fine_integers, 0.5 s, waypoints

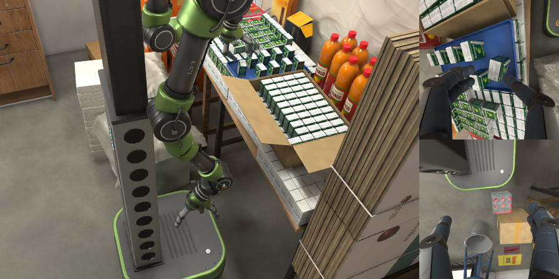R 56 -221 700, 0 0 -100, 100 0 0, 126, tips 0 -75 146, 12 74 147, -12 74 147. L 407 291 999, 45 -12 -89, -86 22 -46, 48, tips 0 33 145, 12 -32 147, -12 -32 147. Base. Camera -231 -987 1976, 26 64 -72, 94 -33 5
5615,-22112,70001,-22230,-22176,-31,12610,0,-7488,14558,1152,7369,14671,-1151,7369,14672,40735,29079,99854,-17101,22132,-5448,4752,0,3271,14499,1152,-3199,14652,-1152,-3183,14652,0,0,0

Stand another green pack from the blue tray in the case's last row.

5616,-22096,70006,-22225,-22170,-34,12610,0,-7483,14560,1152,7362,14675,-1152,7362,14675,40912,29254,95045,-17302,22960,-4557,4773,0,3297,14503,1151,-3270,14660,-1151,-3163,14636,16,3,0
